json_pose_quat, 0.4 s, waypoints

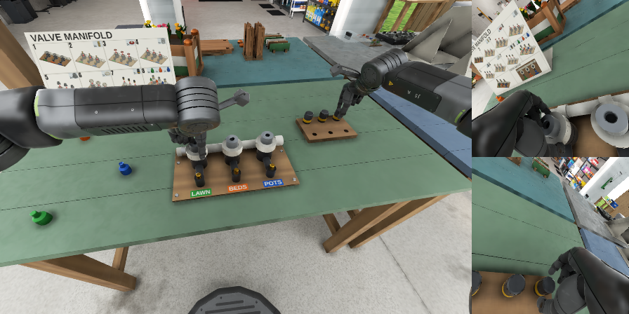R 674 -451 53, 0 0 -100, 92 -39 0, 27, tips 15 18 124, 15 76 125, 6 44 74, -10 40 66, -22 39 59. L 504 59 78, 0 0 -100, -89 -46 0, 33, tips 15 -14 124, 14 -80 125, 7 -43 70, -10 -40 61, -21 -40 55. Base. Head -6 41. Camera 140 -10 443, 66 -7 -75, -10 -100 1
{"right": {"position": [0.674, -0.451, 0.053], "rotation": [0.001, -0.834, -0.551, -0.001], "gripper": 0.027, "thumb": [0.015, 0.018, 0.124], "index": [0.015, 0.076, 0.125], "middle": [0.006, 0.044, 0.074], "ring": [-0.010, 0.040, 0.066], "little": [-0.022, 0.039, 0.059]}, "left": {"position": [0.504, 0.059, 0.078], "rotation": [0.001, -0.855, 0.519, 0.000], "gripper": 0.033, "thumb": [0.015, -0.014, 0.124], "index": [0.014, -0.080, 0.125], "middle": [0.007, -0.043, 0.070], "ring": [-0.010, -0.040, 0.061], "little": [-0.021, -0.040, 0.055]}, "base": [0.000, 0.000, 0.000], "head": [-0.100, 0.720]}

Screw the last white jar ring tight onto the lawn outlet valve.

{"right": {"ring": [-0.010, 0.040, 0.067], "little": [-0.021, 0.040, 0.059]}, "left": {"rotation": [0.000, -0.771, 0.636, 0.000], "gripper": 0.018, "thumb": [0.017, -0.046, 0.117], "index": [0.019, -0.047, 0.117], "middle": [0.007, -0.043, 0.065], "ring": [-0.010, -0.040, 0.058], "little": [-0.021, -0.040, 0.052]}}
